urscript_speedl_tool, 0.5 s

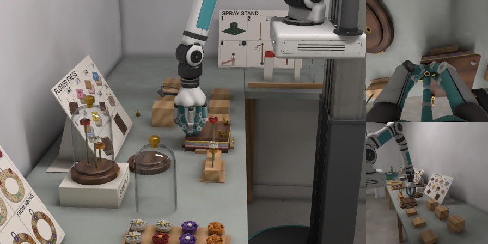R 15 657 1672, 0 100 0, 94 0 33, 12, tips 0 -11 144, 10 -5 145, 9 12 146, -10 13 147, -12 -6 145. Base. Camera 730, -1 35 94, 100 1 0

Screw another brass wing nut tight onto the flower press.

speedl(in_tool([-0.001, -0.004, 0.001, 0.00, 0.00, 0.00]), a=5)
rq_move(255)
set_thumb([0.000, 0.000, 0.000])
set_index([-0.001, 0.002, 0.000])
set_middle([0.000, 0.000, 0.000])
set_ring([0.000, -0.002, -0.002])
set_little([0.000, 0.000, 0.000])
set_base([0.000, 0.000, 0.000])
